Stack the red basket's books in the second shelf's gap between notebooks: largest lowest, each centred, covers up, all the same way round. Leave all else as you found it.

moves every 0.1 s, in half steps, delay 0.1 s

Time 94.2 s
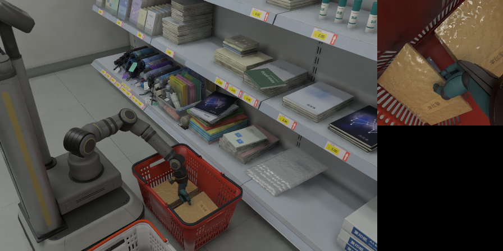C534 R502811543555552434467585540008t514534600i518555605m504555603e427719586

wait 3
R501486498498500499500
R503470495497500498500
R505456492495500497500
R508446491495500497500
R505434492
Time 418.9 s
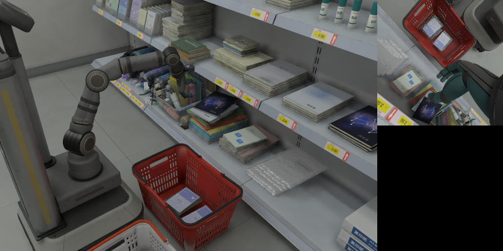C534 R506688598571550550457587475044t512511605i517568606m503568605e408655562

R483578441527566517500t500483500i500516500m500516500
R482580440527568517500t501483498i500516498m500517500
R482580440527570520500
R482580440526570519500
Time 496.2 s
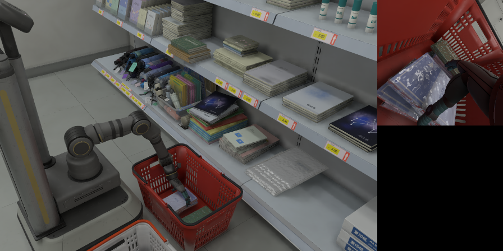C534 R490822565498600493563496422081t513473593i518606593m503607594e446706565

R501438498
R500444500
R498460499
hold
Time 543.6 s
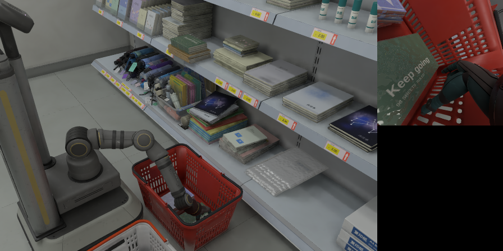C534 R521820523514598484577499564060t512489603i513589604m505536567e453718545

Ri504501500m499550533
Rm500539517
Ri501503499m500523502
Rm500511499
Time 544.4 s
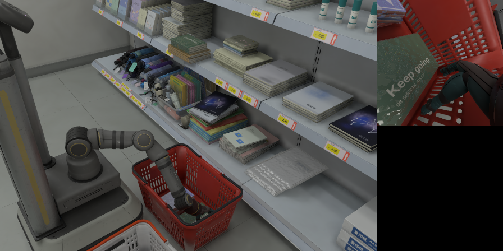C534 R521820523514598484577499564081t512489603i518588605m503590605e453718545

R483492523491460506500t500516501i500489500m500488500
R476490534488440511500t500513500i500490499m500488500
R468488539484428514500t500511500i500490500m500488500
R466488542483424515500t500506500i500494500m500495500
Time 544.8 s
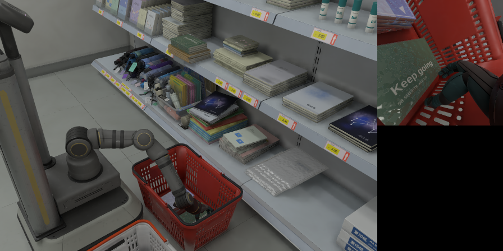C534 R518819527515597483558506581055t513506604i517574605m503574605e453718547

R466486542483422515500i500495500m500495500
R466488542483422515500t500505500m500499500
R466488542483422515500t500501500i500499500
R466488542483422515500t500499500m500498500
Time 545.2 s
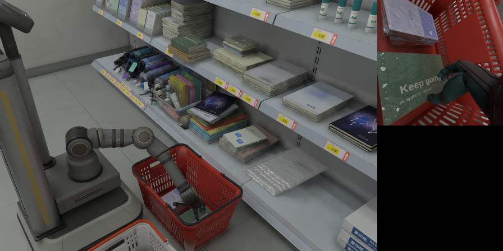C534 R512817534515597480518518597046t513511604i517569605m504571605e452718550

R465486544483422515500t500499500
R465486544483422515500t500499500e485512538
R466486542483422515500i500499500
R466488542483422515500
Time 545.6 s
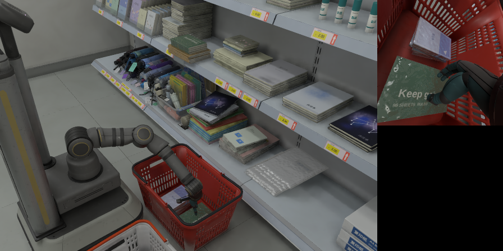C534 R507815540517596478480526595046t513510604i517569605m504569605e450719556

R466488542483424515500
R474490533485440512500
R483494520
R492496509496484502500
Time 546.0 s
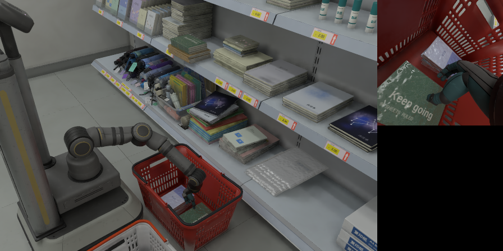C534 R502814546519595476443531576046t513510604i517568605m504569605e447721561

R498498503
hold
hold
R499520497
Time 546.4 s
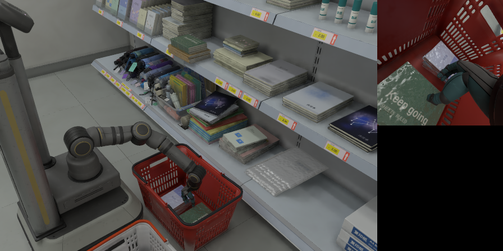C534 R502813546519595476441531575046t513510604i517568605m504569605e447721561

R499542497500498500500
R499562497497498498500
R499568497490498494500
R499562497483498486500
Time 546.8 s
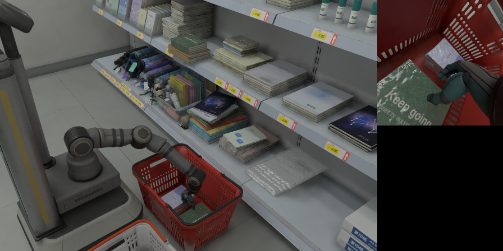C534 R502821546520594474441533574046t513510604i517568605m504569605e447726559

R501552498477500480500t500502500i500498500m500498500
R501538498470500476500t500506500i500496500
R502526497466500471500t500502500i500498500m500498500
R503516495463500469500t500501500
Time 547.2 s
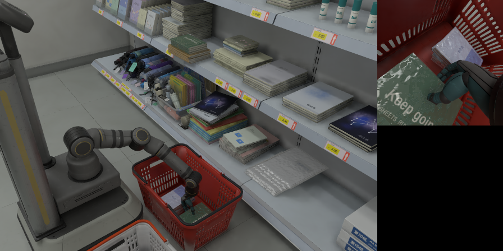C534 R502828545531587461445550567040t513513604i517566605m504567605e443729565

R505510492461500468500t500506499i500495499m500497499
R508506488462500471500t500502500i500498500m500498500
R509504489463500472500t500504500i500496500m500495500
R506498494470500476500t500503501i500496501
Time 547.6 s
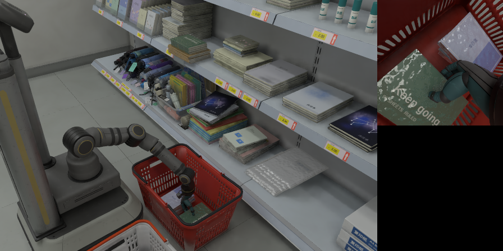C534 R504829543545569443457573553033t513517604i517562605m504563605e437732574

R503492499479500482500t500504500m500495500
R498484503484500488500t500504500i500495500m500495500
R498480503488500490500t500505500i500499500m500496500
R498478503488500490500m500495500
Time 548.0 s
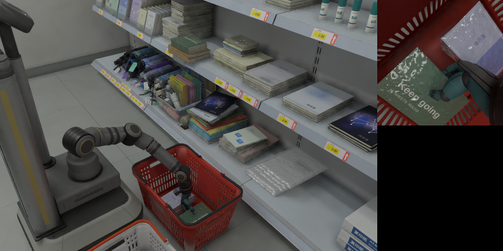C534 R504827543550560438462580547024t513521605i517558606m504558605e432733578

R498476503489498491500t500504500m500495500
R499476502489500491500t500504500m500495500
R499478502489500491500t500501500i500497500m500500499
R499484502t500507498i500493499m500498499
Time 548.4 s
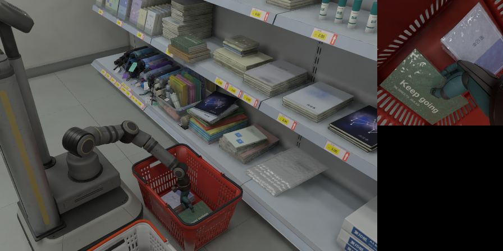C534 R504823543553554434466584542019t513525605i517558606m504554605e428732582

Rt501514495i500489497m500496498
Rt502518493i500487496m500493498
Rt501510496i500493497m500496498
Rt501510496i500492497m500496498
hold
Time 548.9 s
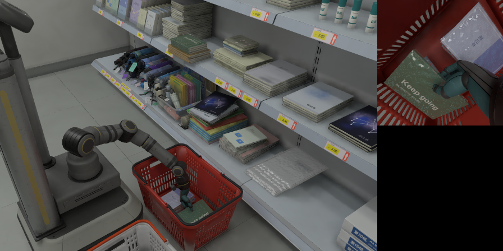C534 R504822543554552433468586540005t513533602i517551604m503552604e427732583

Rt501512495i499490497m500493498
hold
Rt501513495i499489496
Ri500489496
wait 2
R502484497498500499500
R503470495497500498500
R507452493495500497500
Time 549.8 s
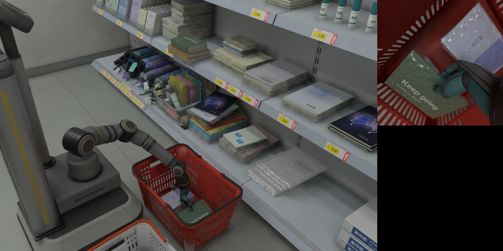C534 R504820543554551433468586539005t513533603i518550604m503551604e427732583

R507438493495500497500t502515494m501493497
R504420493
R500402496
R494384498498500499500
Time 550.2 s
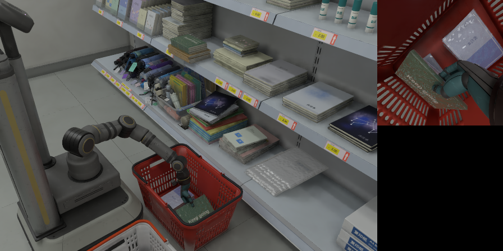C534 R505809542555549432469587538005t514532603i518550604m504550604e425725586

R487368501497502498500t501517493m500495499e460432536
R478352505495502497500
R471340505493502496500
R467330507493500496500
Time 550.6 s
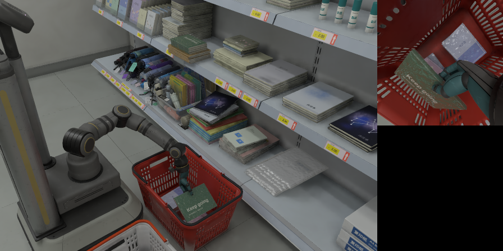C534 R502784542556546431471589536005t514532603i518550604m504550605e418713592

R464328508493496496500
R461326513493490496500
R459326516493484496500
R457326522495474497500e412424508
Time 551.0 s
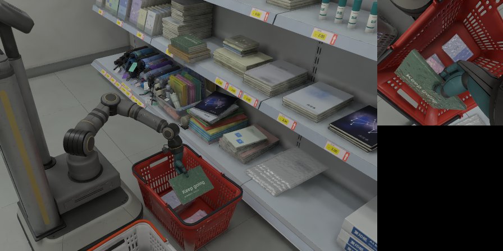C534 R497760544560543433471590532005t514532603i518550604m504550605e407700595

R455328526497466498500
R453330532497456498500
R451332535497448501500
R451332540497442501500
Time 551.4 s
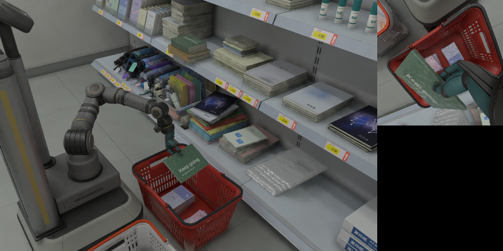C534 R490733549574542447466591525005t514532603i518550604m504550605e392687594

R451332543497438501500
R452334545500434500500
R452334545500432500500
R455332545499432502500
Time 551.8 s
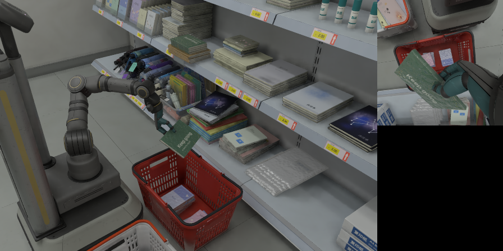C534 R482707557587542475459591512005t514532603i518550604m504550605e378675587

R455332545499432502500
R455330545497432501500
R455330545498432499500
R455332545498432499500
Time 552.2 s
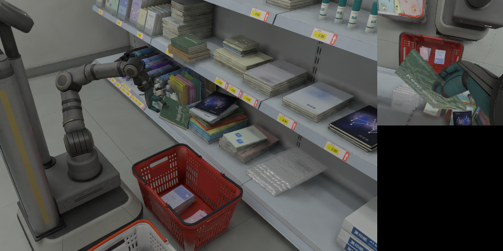C534 R474678567589544512457590494005t514532603i518550604m504550605e372666578

R458334544500432500500
R461344542500436500500e520440425
R464354538500440500500e531444425
R468370534501448498500e538452429
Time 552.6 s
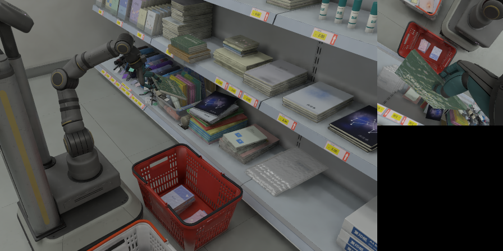C534 R468657573581544538460590481005t514532603i518550604m504550605e375656567

R474390529501456498500t501518492i499491498e542462439
R483426520501470498500
hold
hold
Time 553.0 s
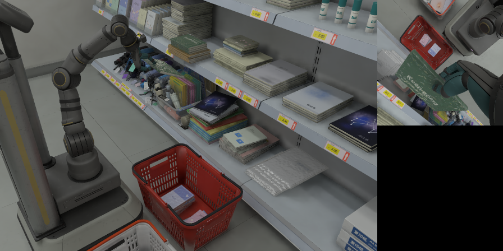C534 R464643578572544553465590474005t514533603i517550605m504550605e380652559

hold
R502496501
hold
Rt501517492i500490496
hold
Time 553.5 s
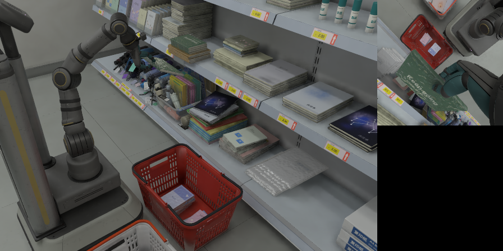C534 R464643578572544554465590474005t514533603i517550605m504550605e381651559

B500506500
B501516499
B502529498
B503540498
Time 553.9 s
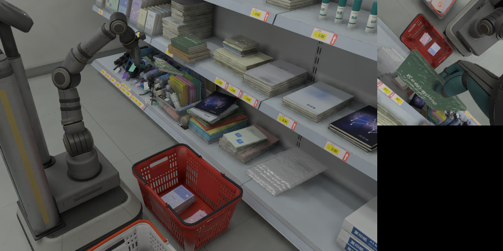C534 R461643582572544554465590474005t514533603i517550605m504550605e377651564

B504549498
B504556497
B504562496
R500500500 B505566496
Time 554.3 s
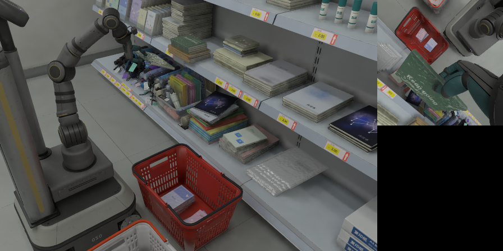C534 R450643598572544553465590474005t514533603i517550605m504550605e365651583

B505568496
B505567496
B505564496
B505559497
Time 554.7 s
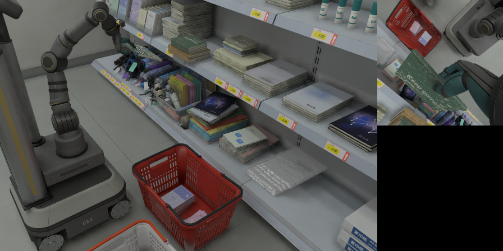C534 R435643621573544552465590474005t514533603i517550605m504550605e350651606

B504552497
B503543498
B502533498
B501521499
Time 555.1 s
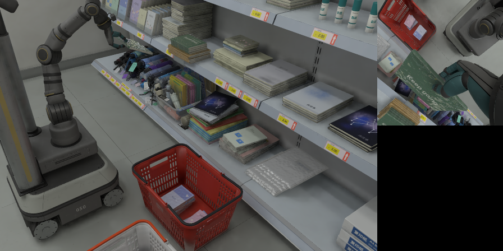C534 R424643639573544552464590475005t514533603i517550605m504550605e340651622

B501509499
B506503500
B516503500
B529506500
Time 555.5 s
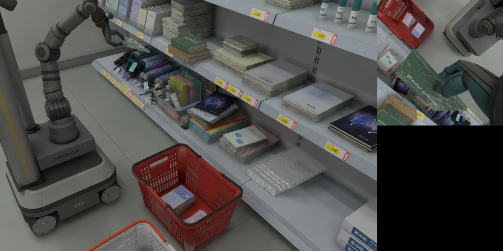C534 R424643642574544552464590475005t514533603i517550605m504550605e341651627

B541509500
B551511500
B558512500
B563513501
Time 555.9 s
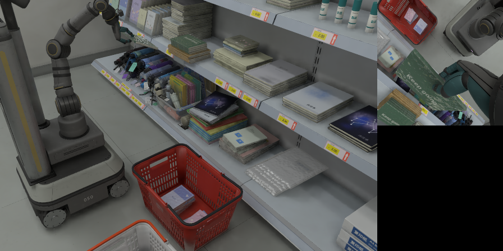C534 R438643658574544552464590475005t514533603i517550605m504550605e354651642

B564513501
B563513500
B558512500
B552511500
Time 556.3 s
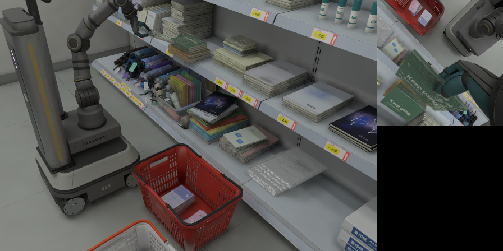C534 R454643676573544552464590475005t514533603i517550605m504550605e372651662

B543509500
B532507500
B519504500
Rt500517492
